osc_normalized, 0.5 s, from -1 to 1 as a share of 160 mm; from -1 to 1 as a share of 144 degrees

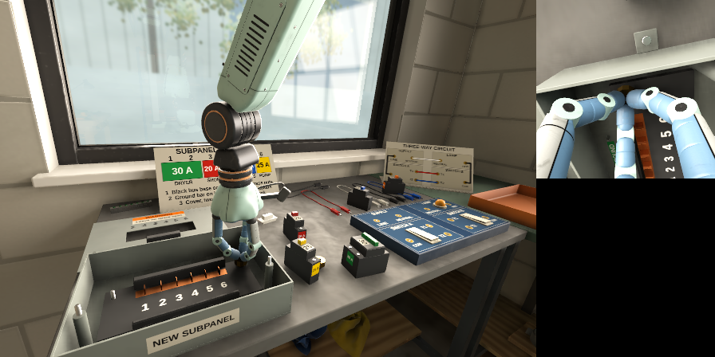R 430 141 42, 1 -8 -100, -76 65 -6, 3, tips 0 -10 146, 10 4 145, -7 4 145. Base. Camera 33 279 330, 86 -41 -30, -42 -91 5

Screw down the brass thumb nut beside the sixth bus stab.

[0.002, 0.003, -0.005, 0.001, -0.036, -0.435, 1.00, 0.000, 0.075, -0.043, -0.095, -0.050, -0.062, 0.094, -0.056, -0.065, 0.000, 0.000, 0.000]
